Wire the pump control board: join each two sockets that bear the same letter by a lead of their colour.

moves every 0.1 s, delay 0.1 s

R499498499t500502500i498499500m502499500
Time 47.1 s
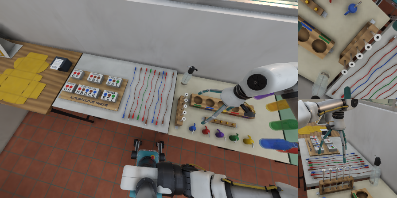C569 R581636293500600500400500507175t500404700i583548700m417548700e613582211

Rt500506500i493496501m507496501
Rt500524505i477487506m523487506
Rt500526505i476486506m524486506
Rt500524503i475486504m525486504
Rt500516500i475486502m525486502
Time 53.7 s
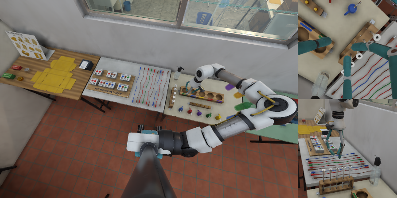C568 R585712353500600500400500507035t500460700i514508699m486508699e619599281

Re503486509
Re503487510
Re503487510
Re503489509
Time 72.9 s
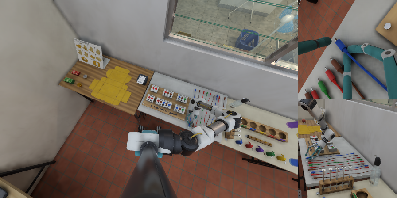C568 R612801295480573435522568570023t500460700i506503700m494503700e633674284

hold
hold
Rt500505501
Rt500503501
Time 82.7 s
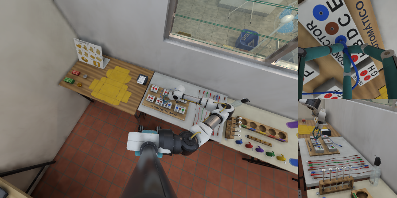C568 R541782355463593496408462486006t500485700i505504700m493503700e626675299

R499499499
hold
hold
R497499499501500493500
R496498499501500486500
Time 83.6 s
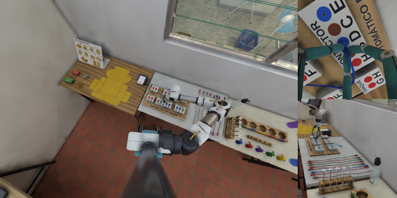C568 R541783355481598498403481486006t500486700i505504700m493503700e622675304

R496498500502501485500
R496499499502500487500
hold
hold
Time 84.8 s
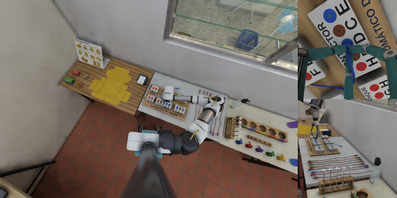C568 R542783355500600500401500486005t500492699i507506699m495507699e615676312

hold
hold
Rt500506498i498499499m500497500
Rt500508497i496498498m499495499
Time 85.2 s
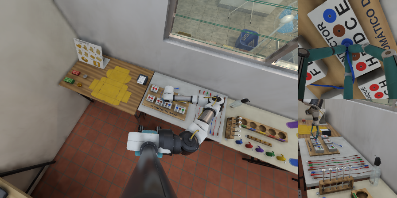C568 R542782355500600500401500486004t500491700i507504700m495505700e615676312

Rm500493499
Rt500508497i496496498m502492498
Ri496494498m504492498
Ri497492498m505492497
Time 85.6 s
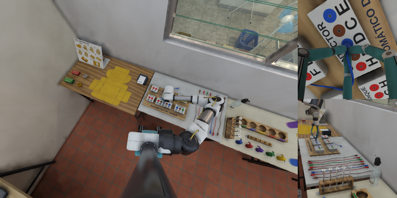C568 R541783355500600500401500486003t500492699i505505700m493505700e615676312

hold
R499500499
R499502499
R500505499
R500507498
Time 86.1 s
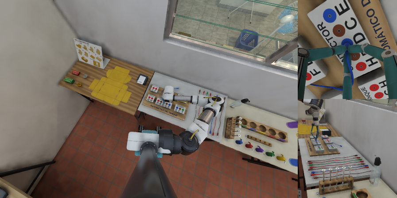C568 R541783355500600500401500486003t500492699i506503699m493504700e615676312

R500508498
R500509497t500506499i498496499m504494498
R501510497
R501511497
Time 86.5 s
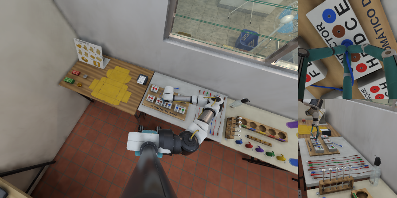C568 R542784355500600500401500486003t500491700i506503699m493504700e615677312

R501510497
R501510497t500505499
R500507498i498497500m502497499
R500502499
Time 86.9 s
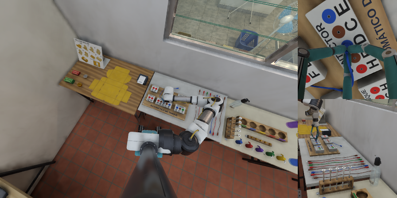C568 R542785356500600501401500485003t500491700i506503699m493504699e615678313

R500499499
hold
hold
hold
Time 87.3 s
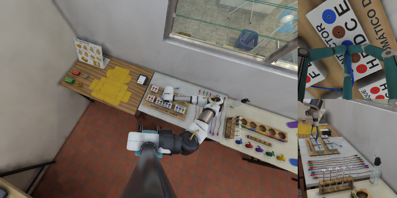C568 R542785355500600500401500486003t500492700i506504700m493505699e615677312

Rt500497499i503502499m497502499
R499500499
Rm497502499
Rt500497499i505502501m496502501
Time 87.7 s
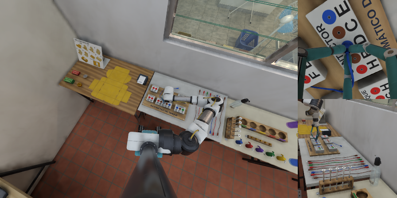C568 R542785355500600500401500486009t500489699i509505699m490507698e615677312

Rt500497500i504502501m498501501
Rt500496500
Rt500495500
Rt500495500m499500500
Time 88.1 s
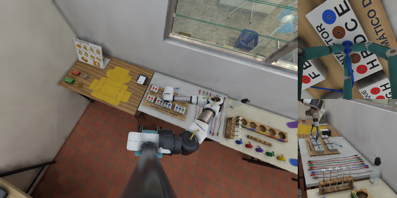C568 R542785355500600500401500486016t500485699i513507700m488508699e615678312

Rt500494501
Rt500494501
Rt500494501
Rt500495500
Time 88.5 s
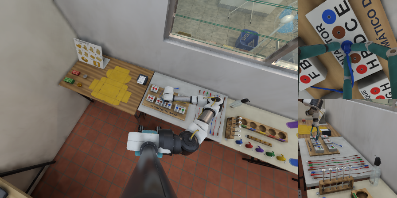C568 R542785355500600500401500486022t500477700i513507700m487508699e615678312

Rt500495500
Rt500495500
R499493499t500495500e501495501
R499482499t500495500
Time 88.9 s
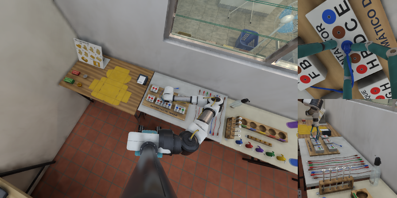C568 R542785355500600500401500486027t500471700i513507700m487508699e615678312

R499469499t500495500
R499456499t500495500
R499446499t500495500
R499439499t500495500
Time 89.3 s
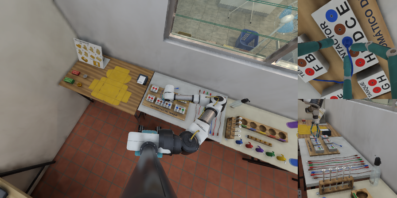C568 R542775355500600500401500486031t500464700i513507700m487508699e617673312

R498435499e509468497
R499434498e508466497
R498433498
R498433498
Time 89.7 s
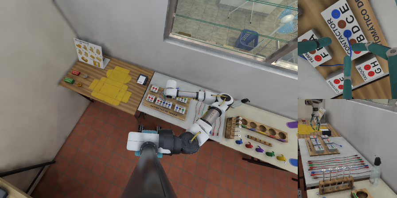C568 R542754355500600501401500486034t500460700i513507700m487508699e619663311

R499433498
R499433499
R498435499
R498440499e501471497
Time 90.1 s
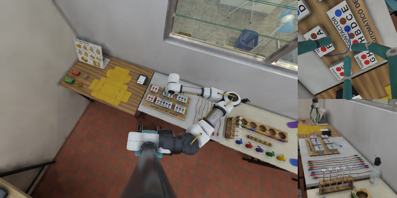C568 R542733355500600501401500486034t500460700i513507700m487508699e621653310

R498452498
R498470498
hold
hold
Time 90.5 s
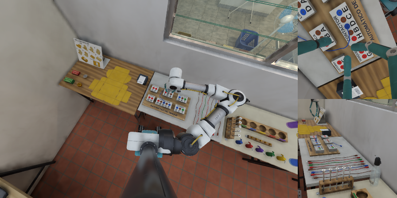C568 R541719355500600500401500486034t500460700i513507700m487508699e621644310

R499498500
hold
R499499499
R499503499e503515498
